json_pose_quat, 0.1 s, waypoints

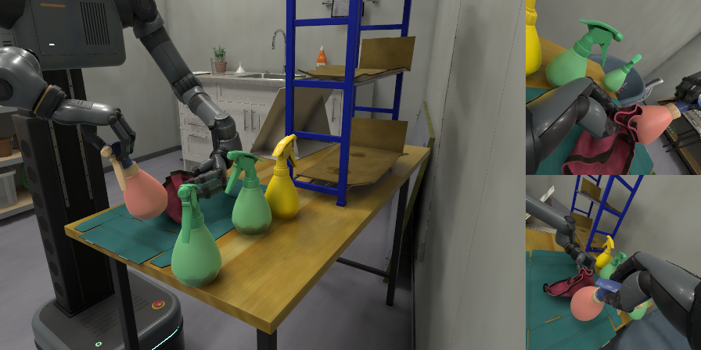R 468 -138 209, 1 35 -94, 67 70 27, 11, tips 17 31 124, 25 59 124, 6 58 124, -13 56 121. L 497 14 91, -24 -94 -23, -97 21 13, 1, tips 13 -30 123, 23 -47 123, 6 -48 125, -12 -45 120. Base. Camera 1148 -534 413, -58 75 -34, 79 61 -1
{"right": {"position": [0.468, -0.138, 0.209], "rotation": [0.057, -0.352, -0.919, -0.166], "gripper": 0.011, "thumb": [0.017, 0.031, 0.124], "index": [0.025, 0.059, 0.124], "middle": [0.006, 0.058, 0.124], "ring": [-0.013, 0.056, 0.121]}, "left": {"position": [0.497, 0.014, 0.091], "rotation": [0.514, 0.521, -0.585, 0.350], "gripper": 0.001, "thumb": [0.013, -0.030, 0.123], "index": [0.023, -0.047, 0.123], "middle": [0.006, -0.048, 0.125], "ring": [-0.012, -0.045, 0.120]}, "base": [0.000, 0.000, 0.000]}

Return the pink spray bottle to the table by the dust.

{"right": {"position": [0.504, -0.095, 0.295], "rotation": [0.022, -0.352, -0.934, -0.048], "gripper": 0.000, "thumb": [0.021, 0.067, 0.108], "index": [0.023, 0.038, 0.115], "middle": [0.006, 0.047, 0.119], "ring": [-0.013, 0.050, 0.119]}, "left": {"position": [0.499, 0.021, 0.095], "rotation": [0.514, 0.520, -0.586, 0.348], "gripper": 0.000, "thumb": [0.018, -0.045, 0.119], "index": [0.022, -0.038, 0.119], "middle": [0.006, -0.042, 0.122]}, "base": [0.000, 0.000, -0.001]}
